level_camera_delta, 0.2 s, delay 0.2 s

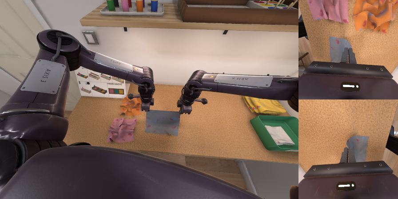R 210 581 319, 0 100 0, -8 0 -100, 2. L -18 582 338, 0 100 0, 8 0 100, 2. Base. Camera 729, 0 81 59, 100 0 0

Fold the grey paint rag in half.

R503520529500500500498 L502520529500500500498
